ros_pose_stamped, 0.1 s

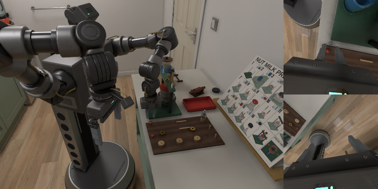R 423 -387 344, 0 0 -100, 0 -100 0, 110. L 415 38 47, 0 0 -100, 87 50 0, 28. Base. Camera 686 -755 768, -31 77 -56, 93 36 -2
right_pose: {position: {x: 0.4230, y: -0.3869, z: 0.3440}, orientation: {x: 1.000, y: 0.000, z: 0.000, w: 0.000}}
right_gripper: {position: 0.1100}
left_pose: {position: {x: 0.4153, y: 0.0379, z: 0.0471}, orientation: {x: -0.499, y: -0.866, z: 0.000, w: 0.000}}
left_gripper: {position: 0.0284}
base: {forward: 0.0000, left: 0.0000, turn_left: 0.000}

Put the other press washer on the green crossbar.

right_pose: {position: {x: 0.4230, y: -0.3868, z: 0.3439}, orientation: {x: 1.000, y: 0.000, z: 0.000, w: 0.000}}
left_pose: {position: {x: 0.4154, y: 0.0386, z: 0.0433}, orientation: {x: -0.500, y: -0.866, z: 0.000, w: 0.000}}
